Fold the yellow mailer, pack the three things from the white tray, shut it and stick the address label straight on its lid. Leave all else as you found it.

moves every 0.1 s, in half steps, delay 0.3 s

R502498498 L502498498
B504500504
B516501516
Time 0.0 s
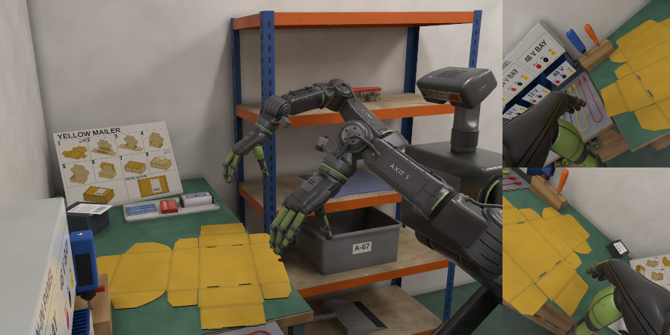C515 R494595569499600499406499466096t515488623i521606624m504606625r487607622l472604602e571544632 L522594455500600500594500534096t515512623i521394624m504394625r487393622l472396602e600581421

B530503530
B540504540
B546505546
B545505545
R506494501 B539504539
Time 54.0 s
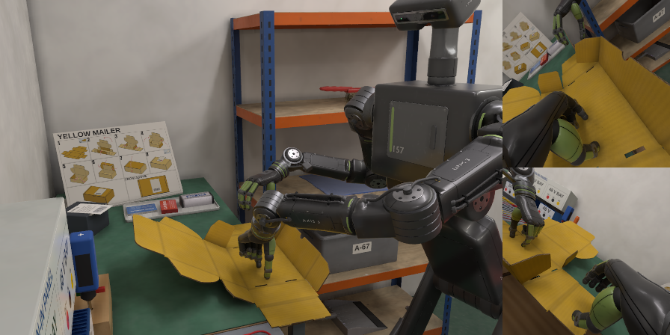C515 R500623575468586460430450450048t515517624i521578626m504580625r487578622l473580610e602606610 L503634502500600499534500406027t515483624i515426624m506456573r490459564l478461559e570575437

R501570496e502510482
R480546487500500500500e483502513
R463514484e470496534
R457500480500500500500e463500529
R460492479500498500500
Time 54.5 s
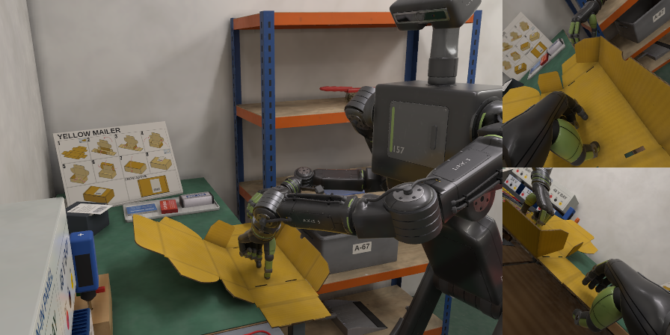C515 R503637578454581463437441450045t515517624i521577626m504577625r487578622l473580610e613608600 L503634502500600499534500406027t515483624i515426624m506456573r490459564l478461559e570575438

R472464478503488497500
R483432476505476495500
R492420470505470495500
R496424460505468495500t499502500
R499438457505466495500
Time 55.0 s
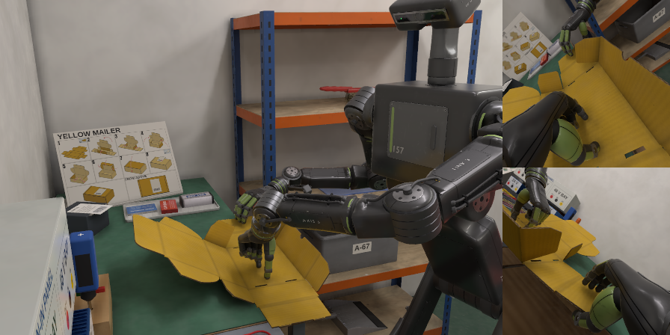C515 R494632573457582461439442445047t516515624i521577626m504577625r487578622l473580610e603607608 L503634502500600499534500406027t515483624i515426624m506456573r490459564l478461559e570575437

R501450457505464497500
R503458460505464497500t499502500
R502464462505464497500
R504470462505464497500
R507474459504466499500t500502500
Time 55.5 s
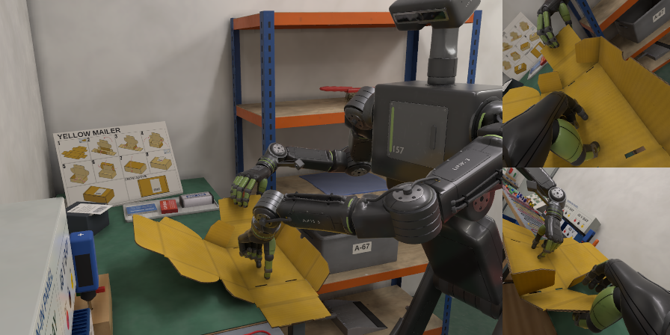C515 R495614561476585454461448424046t515516624i521577626m504577625r487578622l473580610e583598623 L503634502500600499534500406027t515483624i515426624m506456573r490459564l478461559e570575437

R507476457502466498500
R508480455504466499500e431474507
R507484450504466499500t501503500e429472505
R510490445504464499500
R511496441504464499500
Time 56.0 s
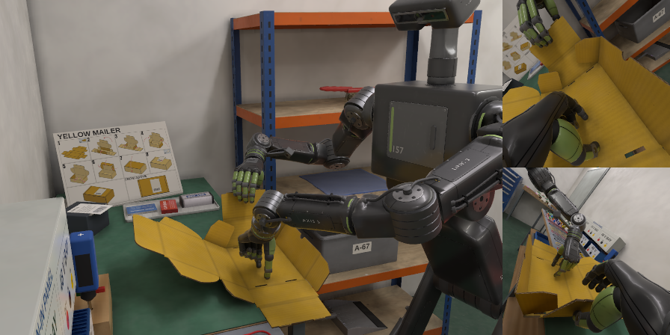C515 R497608552491587452485451414046t514516624i521577626m504577625r487578622l473580610e569594626 L503634502500600499534500406027t515483624i515426624m506456573r490459564l478461559e570575437

R510498443504468501500
R506500464504482501500
hold
hold
Rt500501500
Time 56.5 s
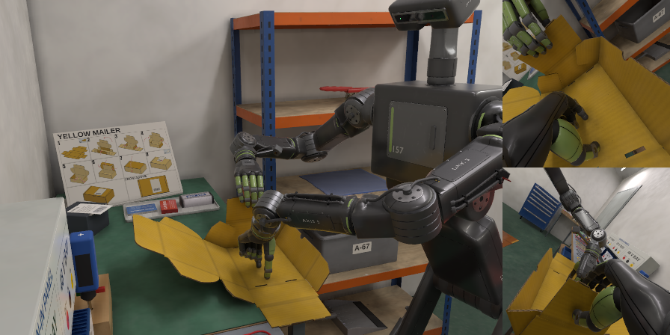C515 R500606537506590456513456411045t515517624i521577626m504577625r487578622l473580610e549587625 L503634502500600500534500406027t515483624i515426624m506456573r490459564l478461559e570575437

hold
hold
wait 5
Rt499500500e502512492
R500498498e507538477
Re510556461
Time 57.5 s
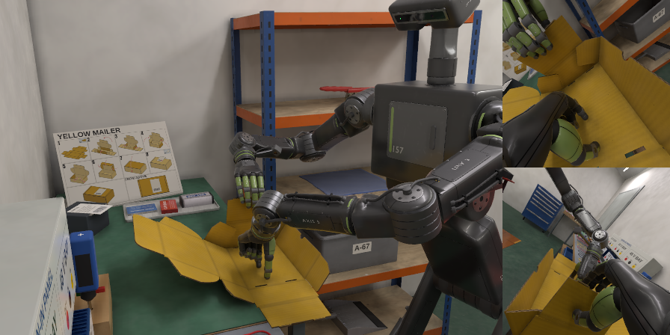C515 R500606537506590456513456411045t515517625i521577626m504577625r487578622l473580610e548587624 L503634502500600500534500406027t515483624i515426624m506456573r490459564l478461559e570575437

Re510558453
Re507556448
Re506552446
Re504546446
hold
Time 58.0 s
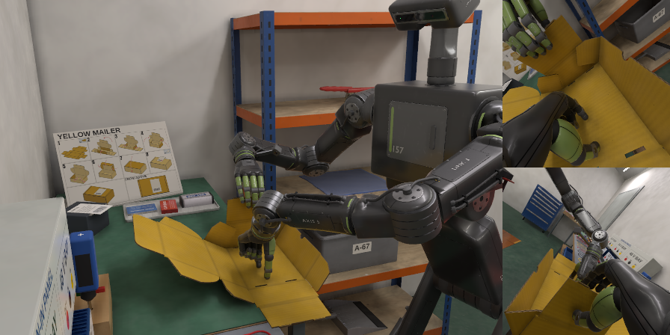C515 R500606537506590456513456411046t515516625i521577626m504577625r487578622l473580610e550597617 L503634502500600500534500406027t515483624i515426624m506456573r490459564l478461559e570575437

Re499510487
hold
hold
hold
R500474498t500501499
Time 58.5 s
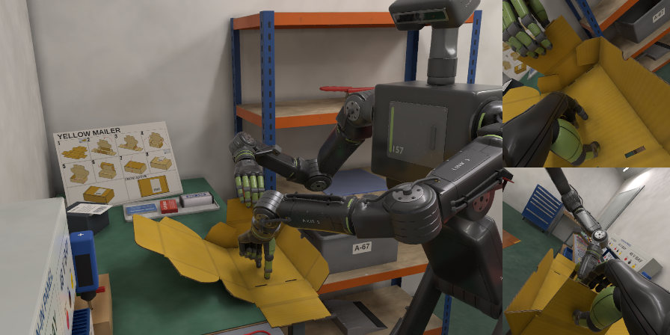C515 R500606537507590456513456411046t515516625i521577626m504577625r487578622l473580610e551607606 L503634502500600500534500406027t515483624i515426624m506456573r490459564l478461559e570575437

R498448498
R498438498
R500440498
R502440498t501501500
R501446496 L506518491
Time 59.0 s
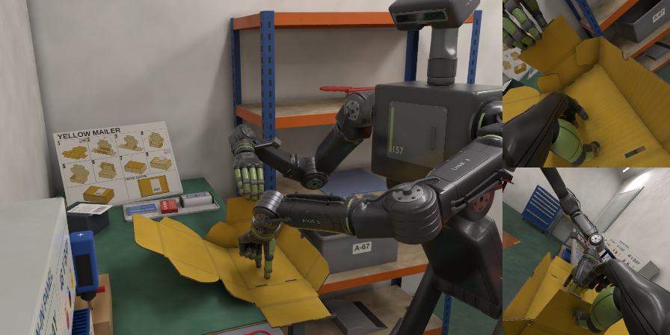C515 R500599537506590456513456411046t515516624i521577626m504577625r487578622l473580610e548605607 L502634502500600500534500406027t515483624i515426624m506456573r490459564l478461559e570575437

R501472486505512497500 L506482491
R501498478511526494500t500500501 L506442491t500501501i500497501m500500501r500500502l500500501e491460486
R504508474514532493500t500499501 L503410495500496500500e493446476
R506508475516532493500 L506408489504492499500m500500501
R504508472516532493500 L507432475511484496500
